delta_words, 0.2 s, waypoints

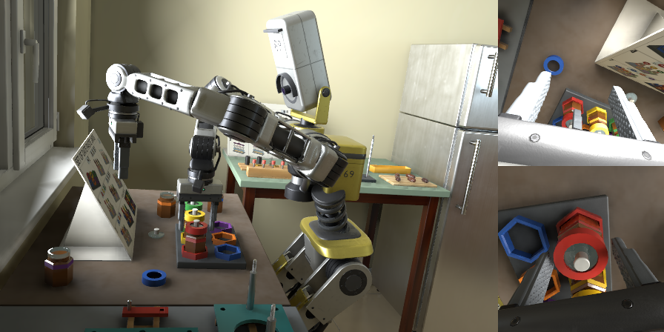R -93 441 1139, 0 100 0, -97 0 -25, 69. L -270 282 1040, 0 100 0, -39 0 92, 69. Base. Camera 544, 2 23 97, 99 -10 0

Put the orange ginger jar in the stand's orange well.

R left 1 up 19 away 8 L right 0 B500500500
